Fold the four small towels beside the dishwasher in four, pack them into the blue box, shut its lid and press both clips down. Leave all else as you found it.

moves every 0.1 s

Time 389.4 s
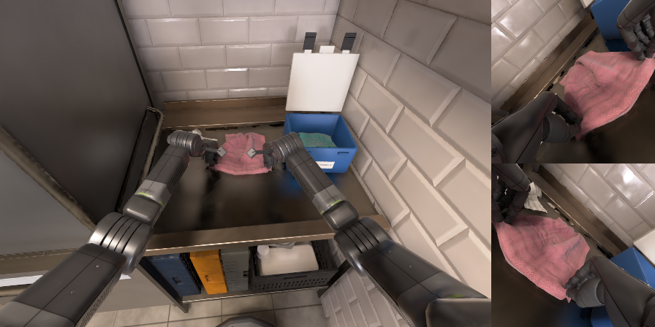C546 R522648391499600505483495598000t514541625i522551626m502549625r487547622l473549610e564611296 L468648394501600505474506404000t517460625i523447627m508450627r488453622l472451610e440602293 E494546

R498469500503499500500e507493506 L495470495502494500500
R499463499503499501500 L495462493503492499500
R499460498503499502500 L496460491503493498500
R499461496503499502500 L496462491503495498500e489499499
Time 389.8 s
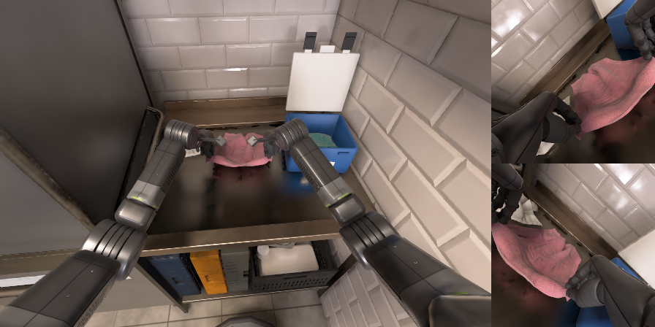C546 R521633391497600510481490598000t514541625i522551626m502549625r487547622l473549610e567608298 L467633391502600510484510402000t516460625i523447627m508450627r488453622l472451610e436605290 E494546

R499462495502499502500 L497462490503496498500e481494502
R499462494502498503500 L497461489503496498500e476490503
R499462493503498503500 L497463488502496497500e475487504
R500462492503499503500 L498463487502496497500e480488503
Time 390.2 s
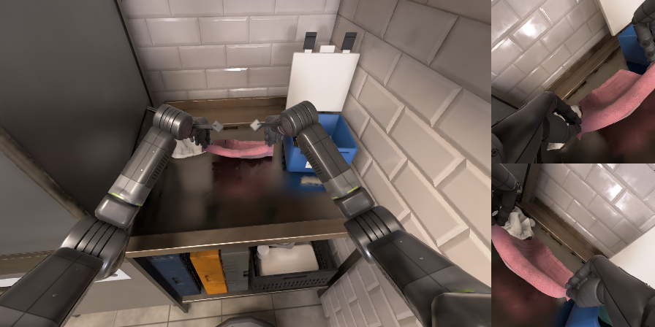C546 R521617389493599513479485597000t514541625i522551626m502549625r487547622l473549610e569606300 L466617387505599515490515402000t516460625i523447627m508449627r488453622l472451610e426601291 E494546

R500463490503499502500 L499463485503497498500
R501464488503499502500 L500463483503498498500
R502465486503499502500 L500465481503498499500
R502466484503500502500 L501466480503498499500
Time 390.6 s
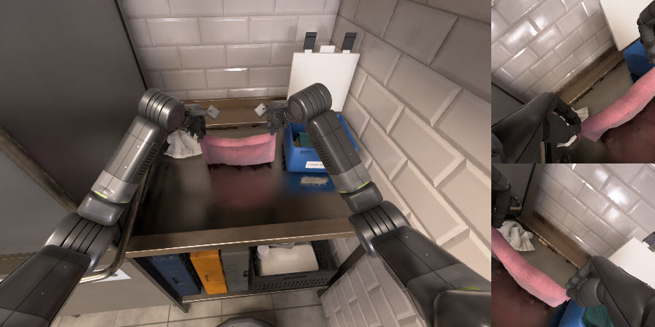C546 R521601385490598518479480596000t514541625i522551626m502549625r487547622l473549610e571603302 L465602381507598520495520402000t516460625i523446627m508449627r488453622l472451610e422599291 E494546

R502466482503500501500 L501466480503498499500
R503468482503499501500e509490505 L501468479503499499500
R503471480503499501500e511491503 L501471476503499499500
R503476476502500501500e508497500 L502476474503499499500
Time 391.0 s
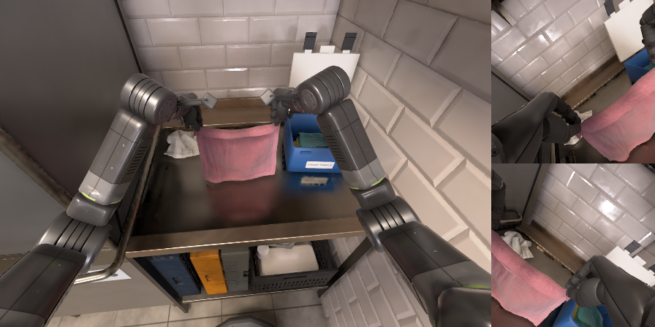C546 R522588377488597523478475594000t514541625i522550626m502549625r487547622l473549610e575600303 L466588372508597525498525403000t516459625i523446627m508449627r488453622l472451610e420598291 E494546

R503482470502500502500e507503496 L503483470503499499500
R503488466503500502500t506538480 L503489465502499500500
R503493463503500501500 L503493462502500500500
R504495461503500501500 L503495461503500499500
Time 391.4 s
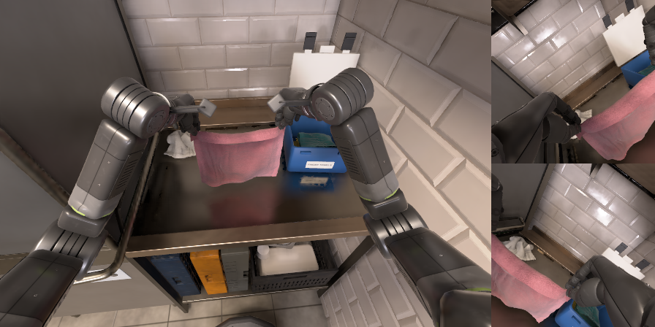C546 R524582363486595527479470593000t514541625i522551626m502549625r487547622l473549610e578603300 L468582358508595529499530404000t516459625i523446627m508449627r488453622l472451610e418600289 E494546

R504496460502500501500 L503496461503500499500
R504497462502500501500 L504496462502500499500
R503498471502500501500 L503497470502500500500
R501498481 L502498481501500500500
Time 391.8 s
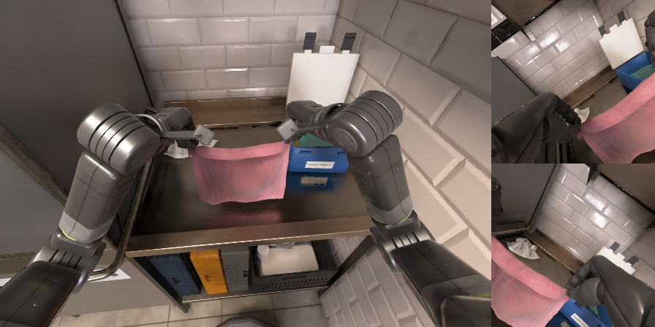C546 R526581348484594531480466592000t514541625i522551626m502549625r487547622l473549610e582607295 L469581343509594534499534406000t516459625i523446627m508449627r488453622l472451610e417604285 E494546

R500499491 L501499491
hold
hold
hold
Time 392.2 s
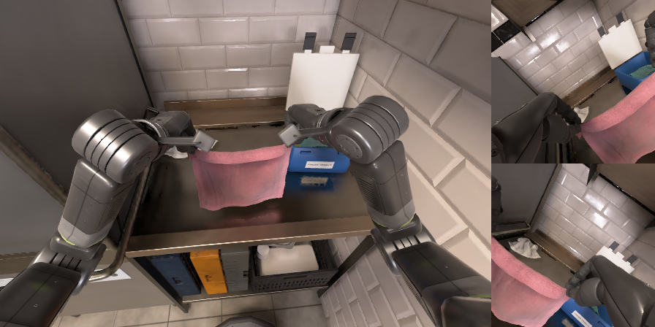C546 R526581346484594531480466592000t514541625i522551626m502549625r487547622l473549610e582607295 L469581340509594534500534406000t516459625i523446627m508449627r488453622l472451610e417605285 E494546

hold
hold
hold
L499499498
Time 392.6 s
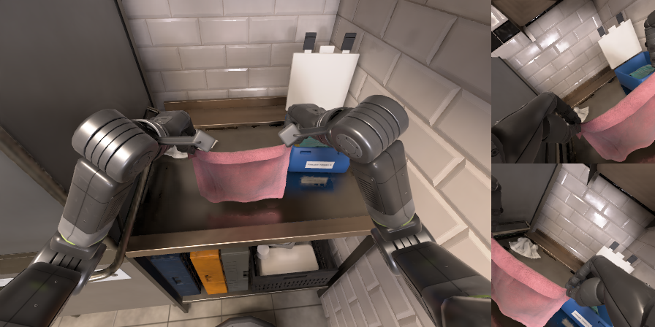C546 R526581346484594531480466592000t514541625i522551626m502549625r487547622l473549610e582607295 L469581340509594534499534406000t516459625i523446627m508449627r488453622l472451610e417605285 E494546

hold
L499499499
hold
hold
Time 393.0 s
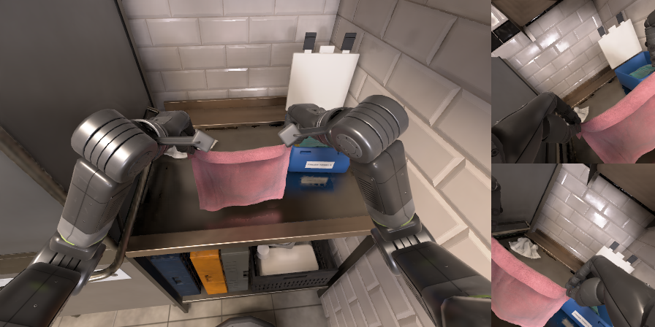C546 R526581346484594531480466592000t514541625i522551626m502549625r487547622l473549610e582607295 L469581340509594534499534406000t516459625i523446627m508449627r488453622l472451610e417605285 E494546

hold
hold
hold
hold
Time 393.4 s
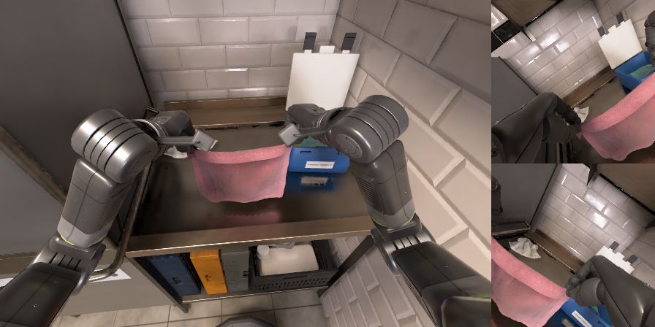C546 R526581346484594531480466592000t514541625i522551626m502549625r487547622l473549610e582607295 L469581340509594534499534406000t516459625i523446627m508449627r488453622l472451610e417605285 E494546

hold
hold
hold
hold
